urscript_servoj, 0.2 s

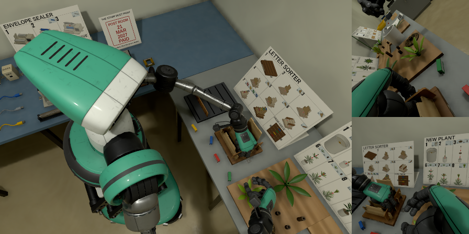R joints -16 46 42 116 94 -74 17, 406 -363 218, 5 71 -70, 100 -7 -1, 19, tips 15 30 124, 23 64 125, 6 64 125, -10 40 66, -21 40 60. L joints 76 -6 -83 52 94 -50 -49, 507 -217 71, 9 -8 -99, 8 99 -8, 0, tips 15 -40 124, 23 -54 125, 6 -54 124, -10 -43 56, -22 -42 51. Torso joints 244. Base. Camera 86 -406 1058, 21 44 -87, 89 -46 -2
servoj([-0.2750, 0.8042, 0.7411, 2.0290, 1.6468, -1.2870, 0.2970]) # right
rq_move(205) # right
set_thumb([0.015, 0.030, 0.124]) # right
set_index([0.023, 0.064, 0.125]) # right
set_middle([0.006, 0.064, 0.125]) # right
set_ring([-0.010, 0.040, 0.066]) # right
set_little([-0.021, 0.040, 0.060]) # right
servoj([1.3285, -0.1031, -1.4456, 0.9038, 1.6414, -0.8700, -0.8603]) # left
rq_move(255) # left
set_thumb([0.015, -0.040, 0.124]) # left
set_index([0.023, -0.054, 0.125]) # left
set_middle([0.006, -0.054, 0.124]) # left
set_ring([-0.010, -0.043, 0.056]) # left
set_little([-0.022, -0.042, 0.051]) # left
set_torso([0.244])
set_base([0.000, 0.000, 0.0000])

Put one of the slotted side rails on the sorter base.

rq_move(207) # right
set_middle([0.006, 0.063, 0.125]) # right
set_little([-0.021, 0.039, 0.059]) # right
servoj([1.3095, -0.1184, -1.4409, 0.8690, 1.6454, -0.8679, -0.8998]) # left
set_thumb([0.017, -0.061, 0.116]) # left
set_index([0.022, -0.044, 0.122]) # left
set_middle([0.005, -0.046, 0.120]) # left
set_ring([-0.011, -0.043, 0.056]) # left
set_little([-0.021, -0.042, 0.051]) # left
set_base([0.000, 0.000, 0.0001])
